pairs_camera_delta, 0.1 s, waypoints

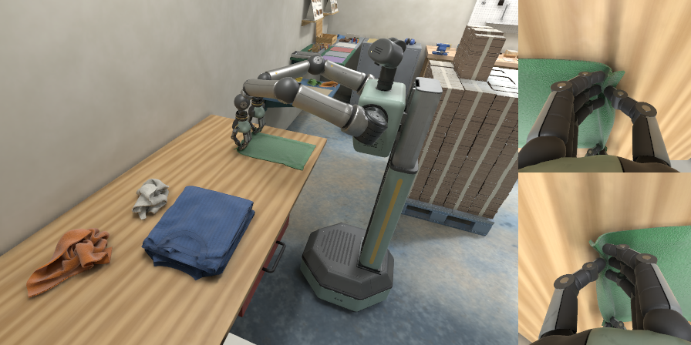R -21 -244 1693, -6 82 57, 93 26 -28, 3, tips 0 -7 143, 23 6 144, 0 13 147, -23 6 145. L -95 -141 1538, -6 82 57, -92 -26 28, 2, tips 0 8 142, 23 -8 145, 0 -12 146, -23 -6 144. Base. Camera 1635, 3 -83 -55

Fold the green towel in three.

R: position x=+9 y=-8 z=-8 rotation rx=+1.5 ry=-2.0 rz=+3.1 grip=-2 thumb thumb_x=+0 thumb_y=+7 thumb_z=-3 index index_x=+0 index_y=-1 index_z=-1 middle middle_x=+0 middle_y=-8 middle_z=-2 ring ring_x=+0 ring_y=-2 ring_z=-1 | L: position x=+9 y=-8 z=-8 rotation rx=+1.5 ry=-2.0 rz=+3.1 grip=-2 thumb thumb_x=+0 thumb_y=-6 thumb_z=-3 index index_x=+0 index_y=+1 index_z=+0 middle middle_x=+0 middle_y=+6 middle_z=-2 ring ring_x=+0 ring_y=+0 ring_z=+0 | base forward=+0 left=+0 turn_left=+0.0
